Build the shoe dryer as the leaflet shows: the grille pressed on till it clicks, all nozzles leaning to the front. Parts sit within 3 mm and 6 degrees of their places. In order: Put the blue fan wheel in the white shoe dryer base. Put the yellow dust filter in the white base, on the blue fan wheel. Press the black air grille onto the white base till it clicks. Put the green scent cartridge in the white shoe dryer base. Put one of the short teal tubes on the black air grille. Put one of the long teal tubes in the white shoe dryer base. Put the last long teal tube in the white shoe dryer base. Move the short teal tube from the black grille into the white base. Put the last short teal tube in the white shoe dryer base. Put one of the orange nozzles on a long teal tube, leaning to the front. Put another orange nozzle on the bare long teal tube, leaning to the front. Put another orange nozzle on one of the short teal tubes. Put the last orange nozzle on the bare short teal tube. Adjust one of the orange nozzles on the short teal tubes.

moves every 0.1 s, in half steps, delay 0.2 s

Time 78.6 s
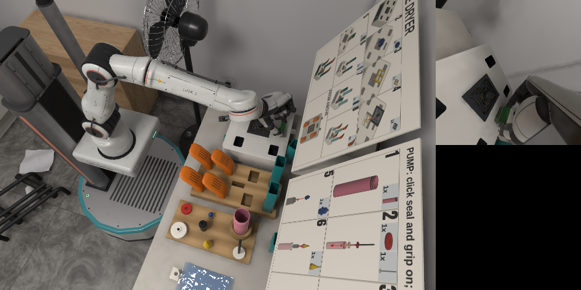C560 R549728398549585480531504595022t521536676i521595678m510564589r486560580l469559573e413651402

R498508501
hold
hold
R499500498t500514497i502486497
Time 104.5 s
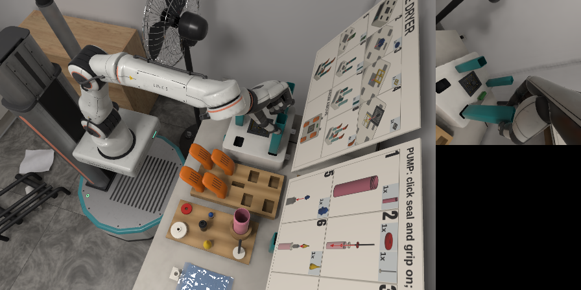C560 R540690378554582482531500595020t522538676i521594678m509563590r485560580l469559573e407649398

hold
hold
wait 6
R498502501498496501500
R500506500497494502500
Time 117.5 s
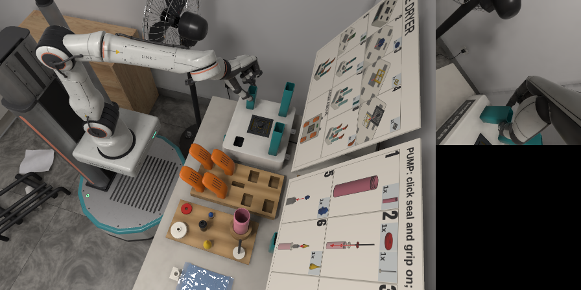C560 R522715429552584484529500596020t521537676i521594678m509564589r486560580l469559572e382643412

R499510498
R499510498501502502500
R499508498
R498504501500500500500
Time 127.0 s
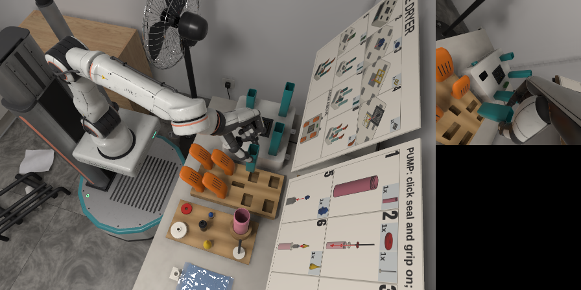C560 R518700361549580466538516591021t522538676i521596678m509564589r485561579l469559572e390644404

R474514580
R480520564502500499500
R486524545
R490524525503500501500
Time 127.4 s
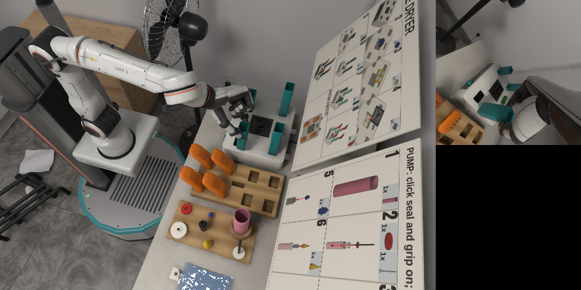C560 R511701381548580465539517591021t522538676i521596678m509564589r485561579l469559572e377643412

R494520513
R498512504t501523494
R497506499
hold
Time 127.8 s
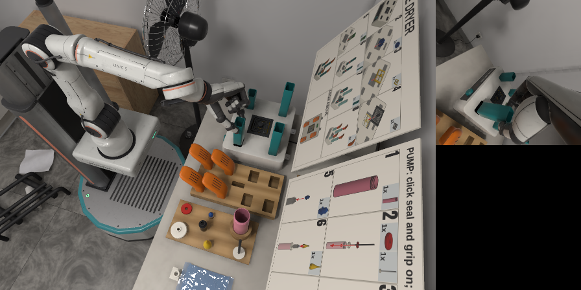C560 R509706388548581465539516591021t522538676i521596678m509564589r485561579l469559572e373643414

R499500498
hold
hold
hold
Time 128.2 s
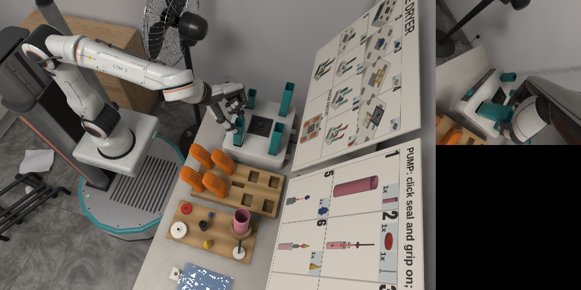C560 R509707388548581466539516591021t521538676i521596678m509564589r485561579l469559572e373643414

hold
hold
R499498498
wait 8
R496502498502498499500
R497504495503496498500
R498508497503496498500
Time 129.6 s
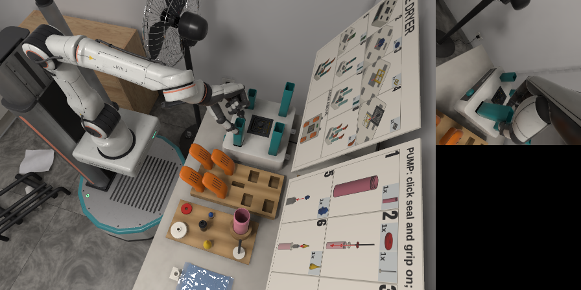C560 R509707388548581466539515591021t521538676i521596678m509564589r485561579l469559572e373643413

R499510498
R499510498
R499508498
R500510500
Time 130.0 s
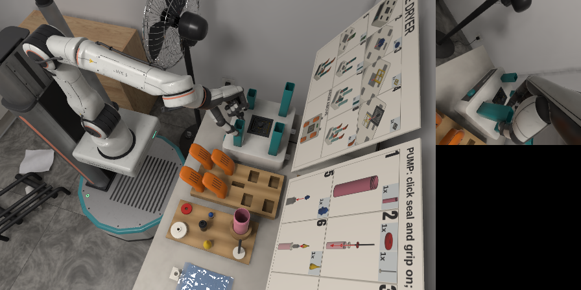C560 R509709387550581468537513592021t521538676i521596678m509564589r485561579l469559572e374643413

R500510500
R500510500
R497510499
R499512498
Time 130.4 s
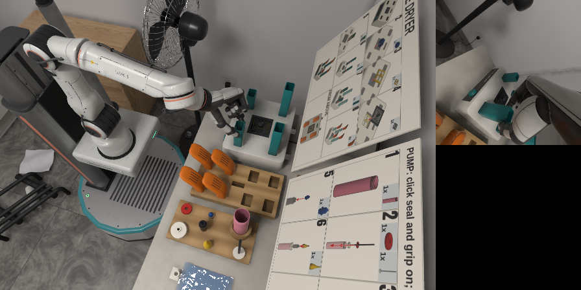C560 R509711388550581468537513592021t521538676i521596678m509564589r485561579l469559572e374643413

R500510500
R500510500
R500510500
R499510498
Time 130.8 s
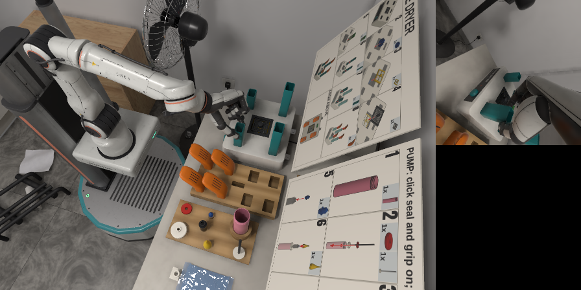C560 R509714388550581468537513592021t521538676i521596678m509564589r485561579l469559572e374643413

R499510498
R500510500
R500510500
R500510500
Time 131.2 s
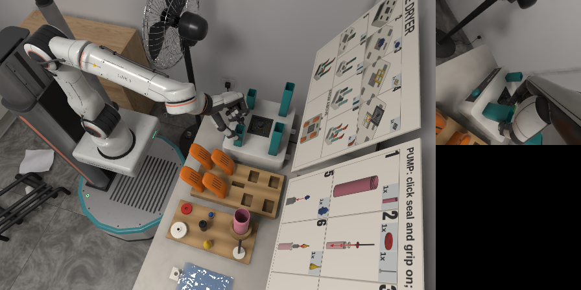C560 R509717387549581468537513592021t521538676i521596678m509564589r485561579l469559572e375643413

R500510500
R500508500
R497504499
hold
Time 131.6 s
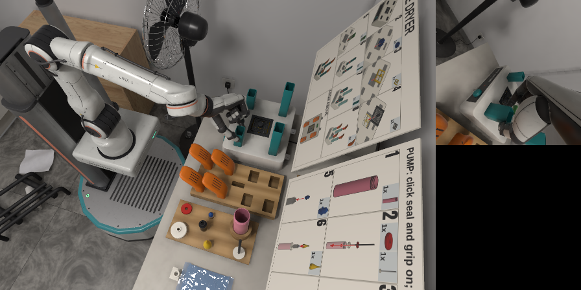C560 R509719388549581468537514592021t521538676i521596678m509564589r485561579l469559572e375643413

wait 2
Rt501515497i503483496
R500498500t500503499i501496499
Rt500499500i500501500
Rt500499500i500501500
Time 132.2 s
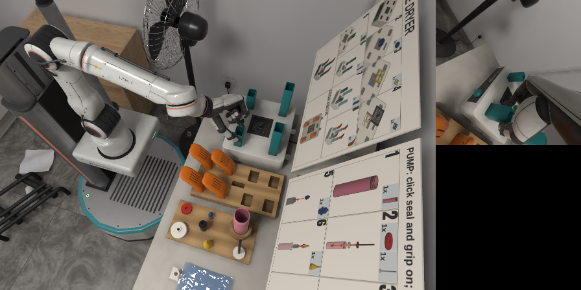C560 R509719388550581468537514592021t521538676i521596678m509564589r485561579l469559572e375643413

R499498498t500499500i500502500
R499494498t500498500i500502500
R494486502t500493500i500507500m500499504r500499502l500499502
R487472506t500489500i500510500m500499508r501495505l501496504
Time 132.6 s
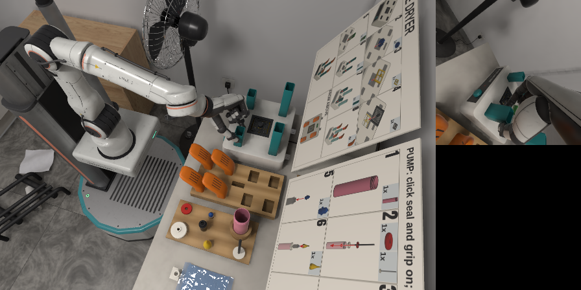C560 R509719388549581468537514592024t521535676i521598678m509564589r485561579l469559572e375643413

R479452509501498502500m500499508r500499507l500499506
R473440503t501495500m499500509r500499505l501499504
R471444474503498501500m499499508r500500503l500501505
R470460443506498501500m500499506r500500503
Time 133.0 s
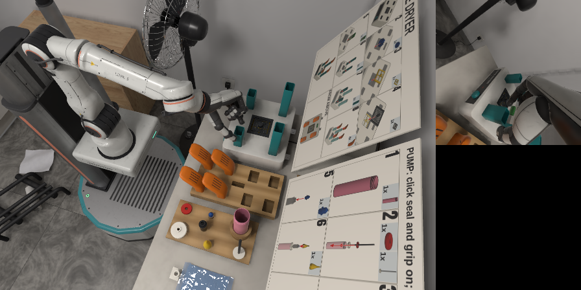C560 R507714389549581469536513592038t521526676i521608678m509563596r486558584l469556576e372643414

R471480416507498500500r500500503l500500502
R471498402508498502500m500500502r500500503l501500502
R468512397508496502500r500500503
R463518397508496502500r500500503l501500502
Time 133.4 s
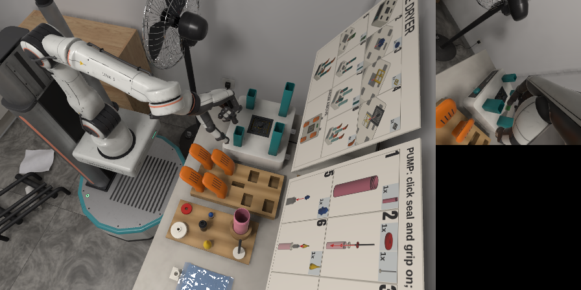C560 R502705381550582472535511593040t522524676i521609678m509562604r486558588l469557581e372643415

R456526404507498503500l500499501
R452534412507498503500r500499502l500499501
R454544430506498501500
R460552447504498502500l501499501
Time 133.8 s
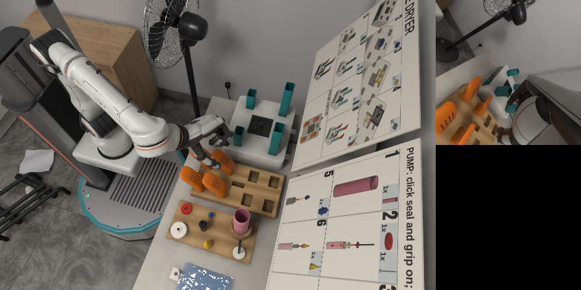C560 R493708358550584480532503595040t522524676i521609678m509562606r486558592l469557583e381643409

R472554465
R487552477501502502500
R497546488
R501534494
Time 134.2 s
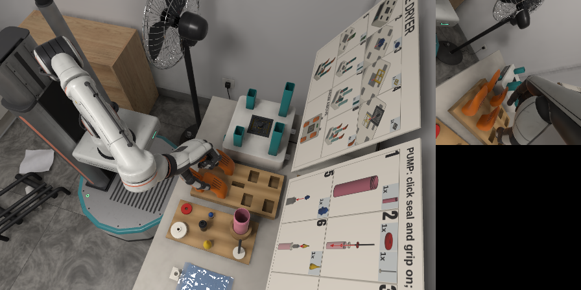C560 R486718346551585485530500596040t522524676i521609678m509562606r486557594l470555584e385644402

R501520497
R500510500
hold
R498500501
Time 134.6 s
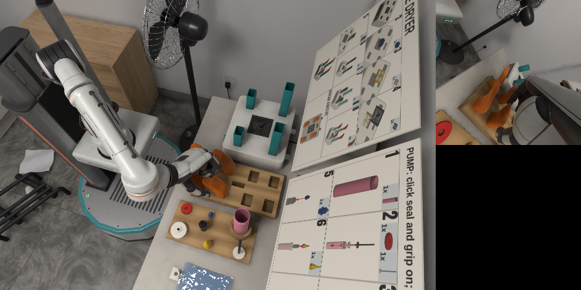C560 R485726345550585485530499595040t522524676i521609678m509562606r486557594l470555585e386644400

hold
hold
R500498500t500503500i500497500
Rt500506500i500495500
Ri500495500
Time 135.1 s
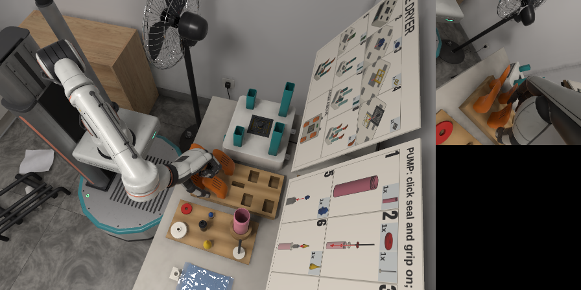C560 R485727345550585484531499595040t522524676i521609678m509562606r486557594l470555585e386644400

Rt500505500i500495500
Rt500504500i500495500
Rt500504500i500495500
Rt500504500i500495500
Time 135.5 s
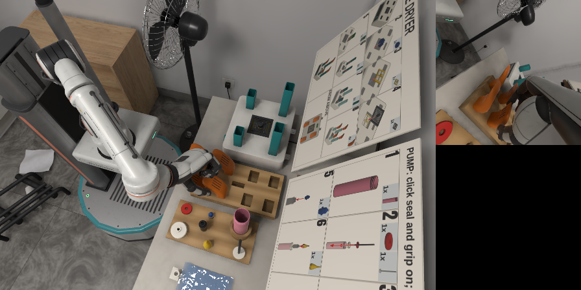C560 R486727345550585484531500595031t522531676i521603678m509562606r486557594l470555585e386644400

Rt500502499i500496499
Rt501507498i501491498m500500496r500501497l500501497
Rt501513497i502486497m500499495r500500496l501501496
R498496501t501515497r500500496
R498482501i501486497m500500495r500500496l501501496
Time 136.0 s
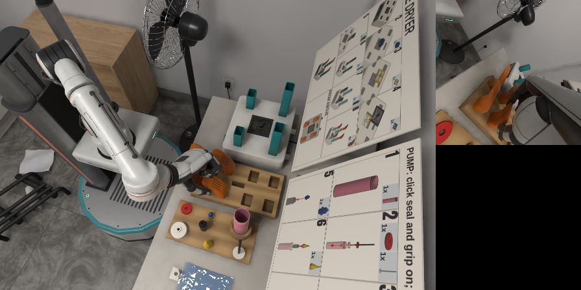C560 R486727345550585484531499595028t522532676i522600678m509562605r486557593l470556584e386644400

R498464501m500500495r500500496
R503438505m500500496r500501496l500501497
R510420515m500500496r500501496l500501497
R521410529500498500500m500500496r500501496l500501497
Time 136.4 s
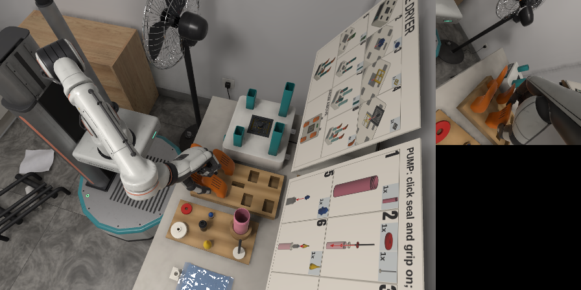C560 R486724345550585484531499595026t522533676i522600678m509561598r486557588l470557579e386644401

R532410541m500500496r499501496l500501497
R539414551m500501497r499501497l500501497
R544418555
R547422560t500514498m500502498r500502498
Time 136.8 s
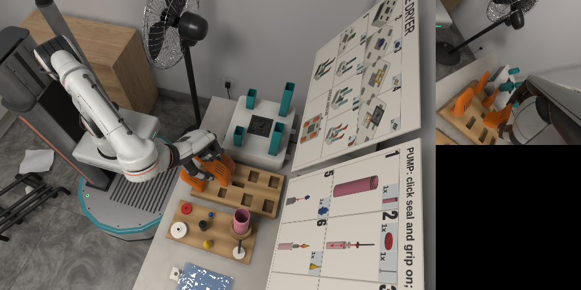C560 R490705350550585484530500595026t522533676i521600678m509561592r486558583l469558575e384644404

R550430565
R553434570
R556438571
R557446572
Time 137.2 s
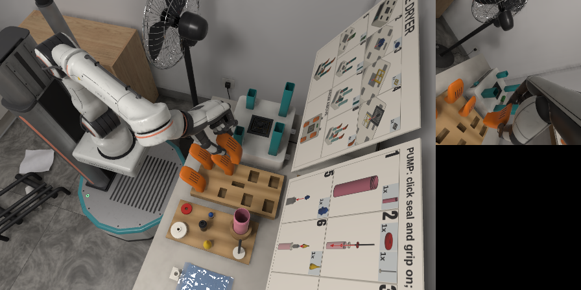C560 R500688363549586484530500595027t522533676i521600678m509563590r486560580l469559573e385644406

R560454576
R563460581
R560466580
R563472581
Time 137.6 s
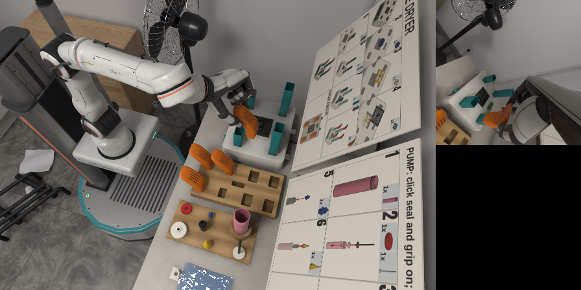C560 R511677377549586484530501595027t521533676i521600678m509563589r486560580l469559573e389644405

R564476582
R564480582
R565484584
R562488579
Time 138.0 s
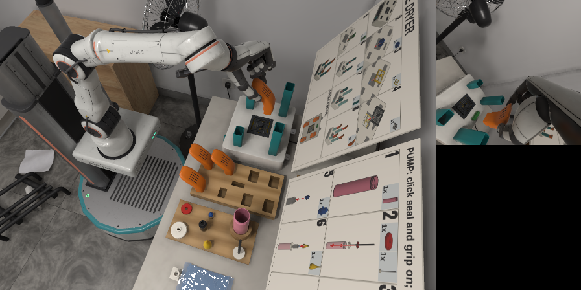C560 R527670397549586484531501595027t521533676i521600678m509563589r486560580l469559573e397646405

R557492572
R547498560
R534504545
R522508529
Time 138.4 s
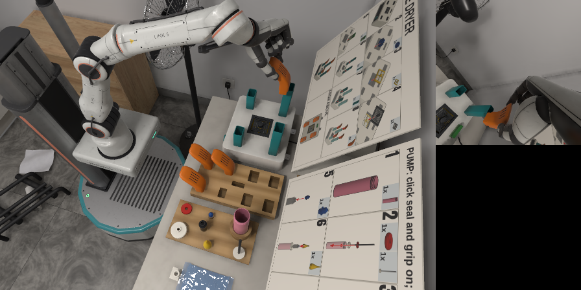C560 R540667415549586483531501595027t521533676i521600678m509563589r486560580l469559573e409649407

R512512514
R504510502
R499506498
R496500498
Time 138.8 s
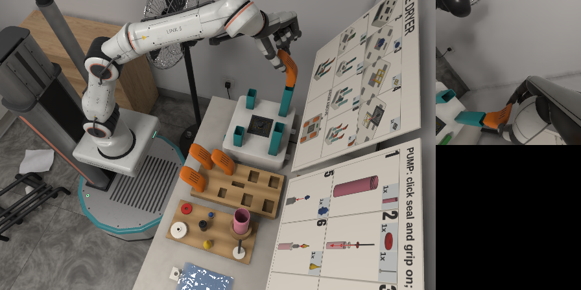C560 R546668422550585484530501595027t521533676i521600678m509563589r486560580l469559573e413651408

R496500498
hold
hold
hold
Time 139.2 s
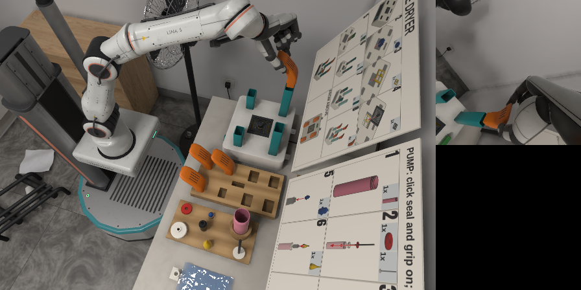C560 R546670422550585484530500595027t521533676i521600678m509563589r486560580l469559573e413650408

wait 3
R494496499
hold
hold
R499498498
R497500499498502501500
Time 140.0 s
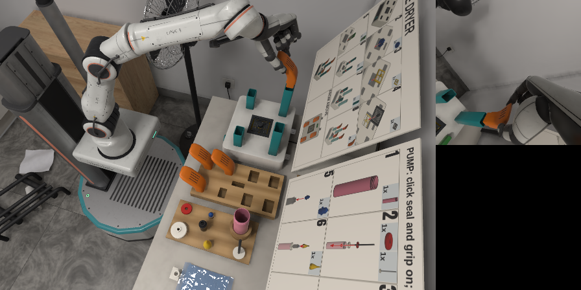C560 R546670422550585484530500595027t521533676i521600678m509563589r486560580l469559573e412650408

R494504502497508499500
R492506503496508498500
R494506502
R497508499
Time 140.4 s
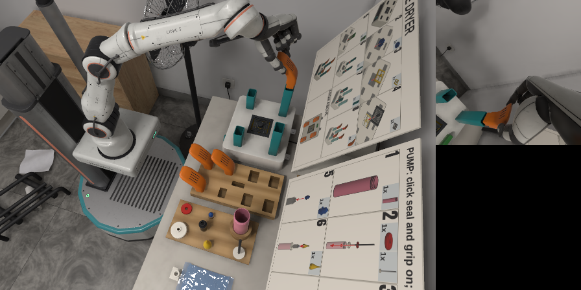C560 R546671422550585482533501595027t521533676i521600678m509563589r486560580l469559573e411650409

R499510498
R499508498
R499508498
R499508498
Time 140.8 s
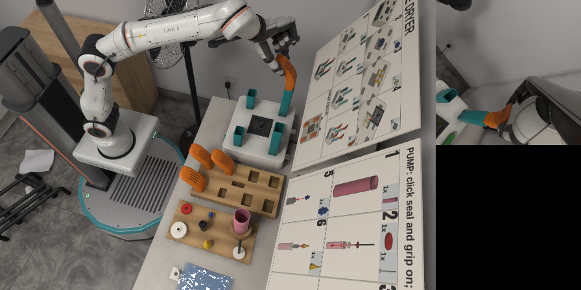C560 R545673422550584480534502594027t521533676i521600678m509563589r486560580l469559573e409649409

R499508498
R499508498
R499508498501500502500
R497508499
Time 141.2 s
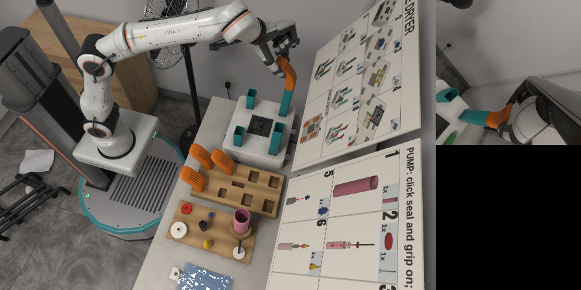C560 R546676422550584480534502594027t521533676i521600678m509563589r486560580l469559573e409649409

R499506498
R497502499
hold
R497498499
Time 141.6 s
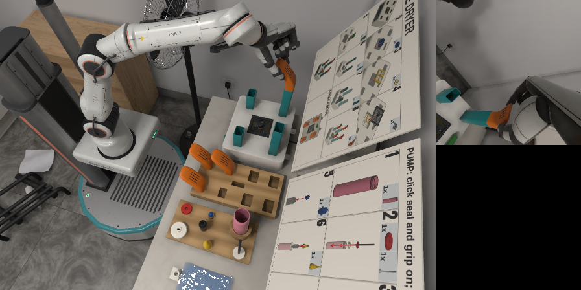C560 R546678422549585480534502594027t521533676i521600678m509563589r486560580l469559573e409649409

hold
Rt500508499i501492499
Rt500501500i500499500
R497496499t500499500i500501500
Rt500499500i500501500
R497490499t500498500i500502500
R499478498t500498500i500502500
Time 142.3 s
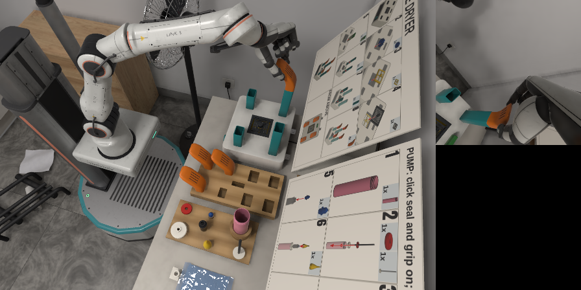C560 R546678422549585480534502594030t521531677i521602678m509563589r486560580l469559573e409649409

R498460497t500493500i500507500m500499505r500498503l500499502
R496442493i500506500m500499508r500499505l500499505
R483438482m500500508r500499505l500498504
R462450460m500500509r500499509l501498507
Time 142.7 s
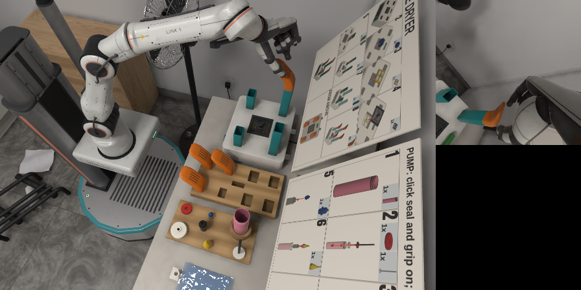C560 R546673422549585481534502594034t521528677i521605678m509563591r486560581l469559573e411650409

R444470441m500499508l501498506
R433492431r500499506l501499505
R428514430
R426530431501500502500r500500502l501500502
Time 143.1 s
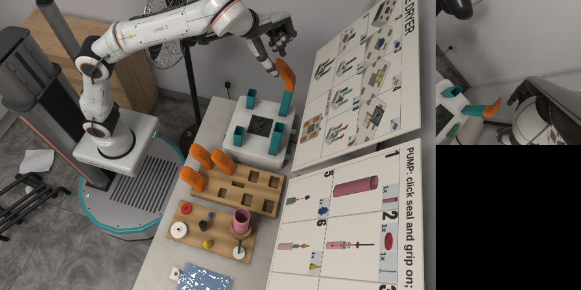C560 R538663413550585481534502594040t521524677i521609678m509562604r486558591l469556582e408649407

R427540433501498502500
R430548434r500500501
R435554438
R435562442499500503500
